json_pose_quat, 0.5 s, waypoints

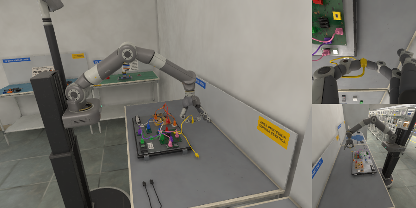R 738 -141 170, 5 -14 -99, 100 -3 5, 9, tips 0 -19 157, 30 96 176, 0 14 160, -30 95 176. Base. Camera 302 -1188 739, 18 92 -36, 98 -21 -6
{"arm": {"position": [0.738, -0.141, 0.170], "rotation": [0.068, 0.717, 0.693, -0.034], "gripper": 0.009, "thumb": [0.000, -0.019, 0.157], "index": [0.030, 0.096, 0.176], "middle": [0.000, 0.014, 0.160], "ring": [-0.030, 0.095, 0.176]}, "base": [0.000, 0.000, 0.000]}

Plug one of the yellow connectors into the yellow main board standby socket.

{"arm": {"position": [0.687, -0.058, 0.121], "rotation": [0.085, 0.708, 0.700, -0.046], "gripper": 0.000, "thumb": [0.000, 0.003, 0.143], "index": [0.030, 0.095, 0.176], "middle": [0.000, -0.021, 0.134]}}
